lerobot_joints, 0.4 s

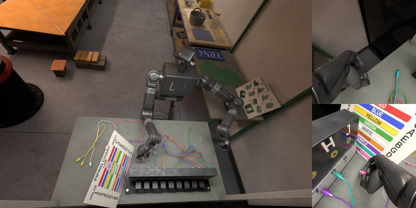R joints 43 7 -11 82 -15 -103 91, 603 -270 936, 33 20 -92, 12 -98 -16, 2, tips 16 35 106, 19 57 108, 7 46 62, -10 43 56, -22 42 51. L joints 76 57 -82 99 47 -88 127, 540 362 964, 29 -19 -94, -24 -96 12, 14, tips 17 -27 106, 17 -68 108, 6 -43 74, -10 -40 66, -22 -39 60. Torso joints 337. Base. Camera 870 -355 2057, -56 14 -81, 3 99 15
{"right_j1.pos": 42.7, "right_j2.pos": 6.9, "right_j3.pos": -11.5, "right_j4.pos": 81.6, "right_j5.pos": -15.5, "right_j6.pos": -103.4, "right_j7.pos": 91.4, "right_grip.pos": 2, "right_thumb_x.pos": 15.6, "right_thumb_y.pos": 34.7, "right_thumb_z.pos": 105.6, "right_index_x.pos": 18.7, "right_index_y.pos": 57.3, "right_index_z.pos": 108.2, "right_middle_x.pos": 6.7, "right_middle_y.pos": 45.5, "right_middle_z.pos": 62.2, "right_ring_x.pos": -9.9, "right_ring_y.pos": 43.3, "right_ring_z.pos": 55.7, "right_little_x.pos": -21.7, "right_little_y.pos": 41.6, "right_little_z.pos": 51.0, "left_j1.pos": 76.4, "left_j2.pos": 57.2, "left_j3.pos": -81.7, "left_j4.pos": 99.3, "left_j5.pos": 46.8, "left_j6.pos": -87.8, "left_j7.pos": 126.6, "left_grip.pos": 15, "left_thumb_x.pos": 16.9, "left_thumb_y.pos": -26.5, "left_thumb_z.pos": 106.3, "left_index_x.pos": 17.3, "left_index_y.pos": -67.9, "left_index_z.pos": 107.6, "left_middle_x.pos": 5.8, "left_middle_y.pos": -43.1, "left_middle_z.pos": 73.9, "left_ring_x.pos": -10.2, "left_ring_y.pos": -40.0, "left_ring_z.pos": 66.2, "left_little_x.pos": -21.5, "left_little_y.pos": -38.6, "left_little_z.pos": 59.5, "t1.pos": 336.6, "forward.pos": 0.0, "left.pos": 0.0, "turn_left.pos": 0.0}

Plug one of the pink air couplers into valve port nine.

{"right_j1.pos": 26.2, "right_j2.pos": 11.2, "right_j3.pos": -18.3, "right_j4.pos": 107.5, "right_j5.pos": -15.3, "right_j6.pos": -105.9, "right_j7.pos": 84.1, "right_grip.pos": 0, "right_thumb_x.pos": 17.3, "right_thumb_y.pos": 48.3, "right_thumb_z.pos": 98.1, "right_index_x.pos": 21.5, "right_index_y.pos": 42.6, "right_index_z.pos": 98.7, "right_middle_x.pos": 6.7, "right_middle_y.pos": 45.5, "right_middle_z.pos": 62.1, "right_ring_x.pos": -10.2, "right_ring_y.pos": 42.7, "right_ring_z.pos": 55.9, "right_little_x.pos": -21.0, "right_little_y.pos": 40.7, "right_little_z.pos": 51.8, "left_j1.pos": 76.4, "left_j2.pos": 57.0, "left_j3.pos": -81.7, "left_j4.pos": 99.2, "left_j5.pos": 46.8, "left_j6.pos": -87.8, "left_j7.pos": 126.6, "left_grip.pos": 15, "left_thumb_x.pos": 17.0, "left_thumb_y.pos": -26.6, "left_thumb_z.pos": 106.5, "left_index_x.pos": 17.4, "left_index_y.pos": -67.6, "left_index_z.pos": 107.5, "left_middle_x.pos": 5.7, "left_middle_y.pos": -43.2, "left_middle_z.pos": 74.1, "left_ring_x.pos": -10.2, "left_ring_y.pos": -39.9, "left_ring_z.pos": 66.1, "left_little_x.pos": -21.3, "left_little_y.pos": -38.6, "left_little_z.pos": 59.5, "t1.pos": 336.5, "forward.pos": -0.2, "left.pos": 0.0, "turn_left.pos": 0.0}
